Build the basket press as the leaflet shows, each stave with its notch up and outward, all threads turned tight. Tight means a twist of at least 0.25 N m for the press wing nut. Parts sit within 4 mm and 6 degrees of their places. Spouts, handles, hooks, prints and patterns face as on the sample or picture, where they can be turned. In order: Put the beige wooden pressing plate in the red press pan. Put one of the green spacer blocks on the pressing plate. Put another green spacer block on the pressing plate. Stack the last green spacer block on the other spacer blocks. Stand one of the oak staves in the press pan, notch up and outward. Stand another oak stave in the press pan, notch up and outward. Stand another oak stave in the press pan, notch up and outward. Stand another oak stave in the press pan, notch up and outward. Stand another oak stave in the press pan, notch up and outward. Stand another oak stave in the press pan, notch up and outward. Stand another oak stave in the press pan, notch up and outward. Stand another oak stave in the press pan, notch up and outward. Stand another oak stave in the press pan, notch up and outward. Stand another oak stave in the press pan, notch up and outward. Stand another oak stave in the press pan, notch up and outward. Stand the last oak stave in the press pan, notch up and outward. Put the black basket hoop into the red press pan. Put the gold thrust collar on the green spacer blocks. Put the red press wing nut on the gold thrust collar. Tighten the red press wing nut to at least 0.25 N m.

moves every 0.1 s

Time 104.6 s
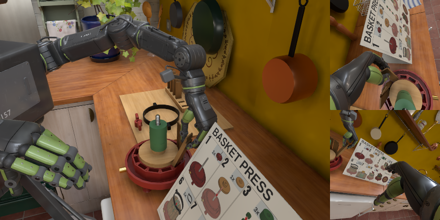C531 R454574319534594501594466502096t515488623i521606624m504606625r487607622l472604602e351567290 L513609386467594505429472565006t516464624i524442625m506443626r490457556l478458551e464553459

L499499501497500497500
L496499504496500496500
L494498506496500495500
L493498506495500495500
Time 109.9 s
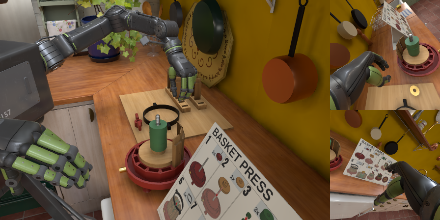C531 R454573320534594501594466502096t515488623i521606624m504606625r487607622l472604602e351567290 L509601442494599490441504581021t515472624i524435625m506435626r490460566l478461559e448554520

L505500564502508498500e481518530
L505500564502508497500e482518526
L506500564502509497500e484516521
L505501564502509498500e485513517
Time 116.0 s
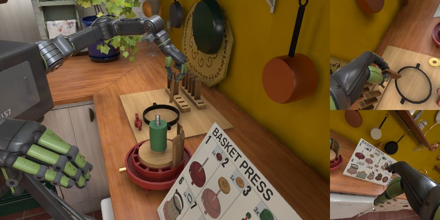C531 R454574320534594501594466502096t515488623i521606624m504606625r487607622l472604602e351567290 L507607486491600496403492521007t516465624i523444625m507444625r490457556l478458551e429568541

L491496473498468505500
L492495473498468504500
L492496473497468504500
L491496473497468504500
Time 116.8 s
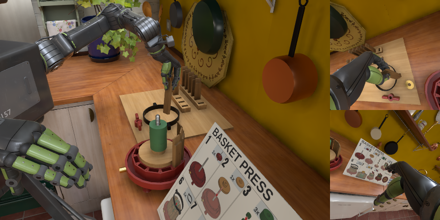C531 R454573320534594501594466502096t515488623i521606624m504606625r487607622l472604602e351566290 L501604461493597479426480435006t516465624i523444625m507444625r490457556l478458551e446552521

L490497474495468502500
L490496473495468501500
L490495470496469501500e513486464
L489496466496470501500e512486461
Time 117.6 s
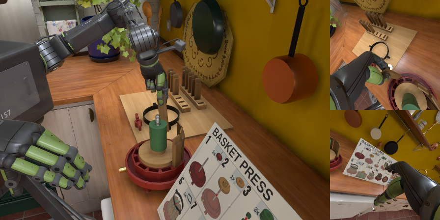C531 R454574319534594501594466502096t515488623i521606624m504606625r487607622l472604602e351567290 L495604433509595470483472405006t516465624i523444625m507444625r490457556l478458551e458544493

L497505491
hold
L499499501
Li499508497m498511495
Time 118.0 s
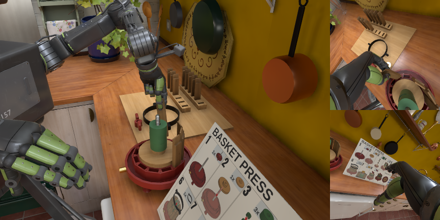C531 R454574319534594501594466502096t515488623i521606624m504606625r487607622l472604602e351567290 L494605430510595470484472405006t516465624i523444625m507444625r490457556l478458551e459544491

hold
hold
L500500502
L500500503
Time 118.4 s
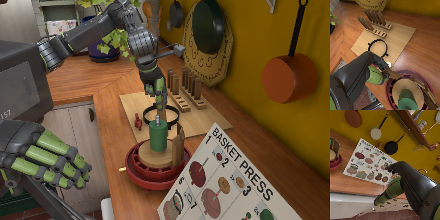C531 R454574319534594501594466502096t515488623i521606624m504606625r487607622l472604602e351567290 L494605430510595470483472406006t516466624i524443625m505444625r490457556l478458551e459544490

hold
hold
hold
L500499502
L500502501500502500500
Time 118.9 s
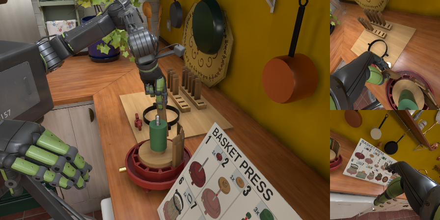C531 R454574319534594501594466502096t515488623i521606624m504606625r487607622l472604602e351567290 L495606430510595470483472406006t516466624i524443625m505444625r490457556l478458551e459544491

L499504500500503499500
L499505500499504499500
L499504500499504500500
L499503501
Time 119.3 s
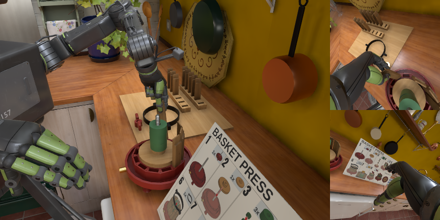C531 R454574319534594501594466502096t515488623i521606624m504606625r487607622l472604602e351567290 L494608430508595469478471407006t516466624i524443625m505444625r490457556l478458551e460546491

L499502502
L499501502500501502500
L499500501501501504500
L502500501501502505500
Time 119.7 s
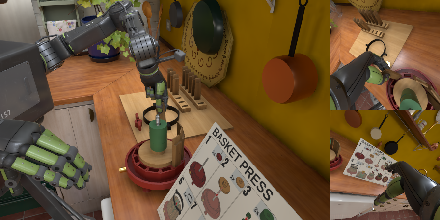C531 R454574319534594501594466502096t515488623i521606624m504606625r487607622l472604602e351567290 L494609430505595469478471407006t516466624i524443625m505444625r490457556l478458551e460546491

L504500500501502505500
L505499500501502506500
L506499500501502506500
L505500501501502505500
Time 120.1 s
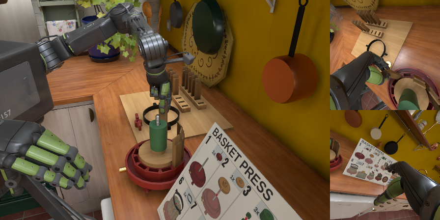C531 R454574319534594501594466502096t515488623i521606624m504606625r487607622l472604602e351567290 L497609429495595471478470407006t516466624i524443625m505444626r490457556l478458551e461548489

L503500502502501502500
L502499503503500499500
L500498500504500498500
L498498496506500499500t500480493i498509497
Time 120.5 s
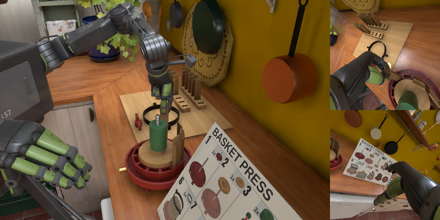C531 R454574319534594501594466502096t515488623i521606624m504606625r487607622l472604602e351567290 L497609429495597476477475406006t516465624i524443625m505444626r490457556l478458551e462548486

L498499494507500499500
L498500494506500498500
L498499495506500498500e499495483
L498499495506500499500e498493481
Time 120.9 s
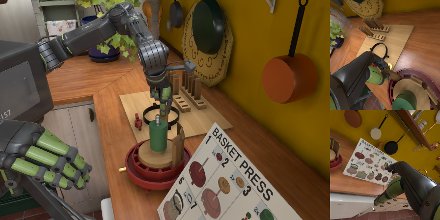C531 R454574319534594501594466502096t515488623i521606624m504606625r487607622l472604602e351567290 L497609426496599485477485404006t515465624i524443626m505444626r490457556l478458551e462546479

L498499495506500499500e498494480
L498500495506500498500e498496481
L498501495505500498500e498497482
L498502495505500499500e497497484
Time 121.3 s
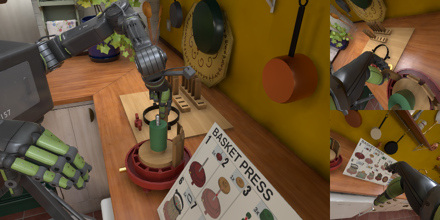C531 R454574319534594501594466502096t515488623i521606624m504606625r487607622l472604602e351567290 L497609424498600493477493403006t515465624i524443626m505444626r490457556l478458551e461544471

L498502496505500499500e498499483
L498502496505500499500
L498503496505500499500
L499504497504500499500
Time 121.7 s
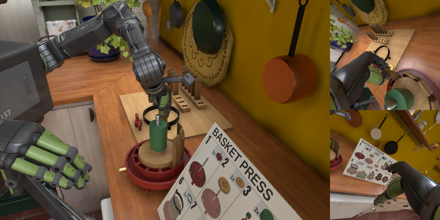C531 R454574319534594501594466502096t515488623i521606624m504606625r487607622l472604602e351567290 L496610422499600500477500403006t515465624i524443626m505444626r490457556l478458551e461544465

L499504498
L498504499501500500500
L498504500
L499505501
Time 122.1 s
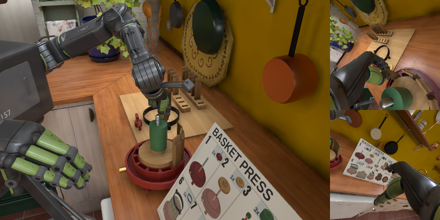C531 R454574319534594501594466502096t515488623i521606624m504606625r487607622l472604602e351567290 L496613421499600503477503403006t515465624i524443626m505444626r490457556l478458551e461545462

L500505501
L499505501
L499504501
L499502502
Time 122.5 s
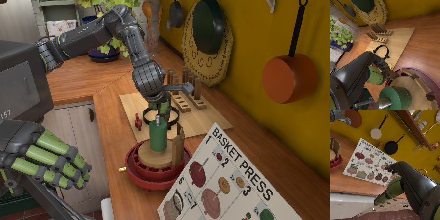C531 R454574319534594501594466502096t515488623i521606624m504606625r487607622l472604602e351567290 L496614421500600503477503403006t515465624i524443626m505444626r490457556l478458551e462546462

hold
hold
L500499502
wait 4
L499500501t500489497i499505498m500506497
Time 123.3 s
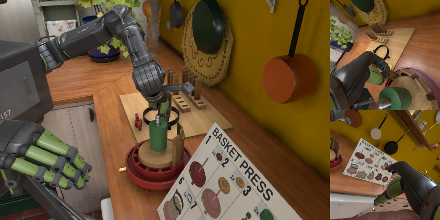C531 R454574319534594501594466502096t515488623i521606624m504606625r487607622l472604602e351567290 L496614421499600503477503403006t515466624i524443626m505444626r490457556l478458551e462546462

L499501501t500499500i500501500m500501500
Lt500502500i500498500m500498500
Lt500503500i500496500m500496500
Lt500506500i500492500m500491500r500501502l500501501
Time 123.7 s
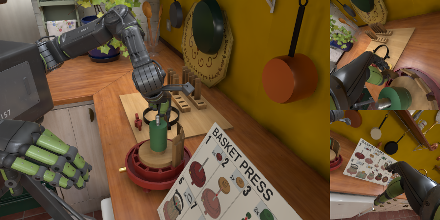C531 R454574319534594501594466502096t515488623i521606624m504606625r487607622l472604602e351567290 L496615421499600503477503403011t515468625i524441626m505442626r490457556l478458551e462546462

Lt500505500i500493500m500492500r500502504l500501502
Lt500502500i500496500r501503505l501502505
Lm501499500r500501506l501501503
Lt500499500l501501505
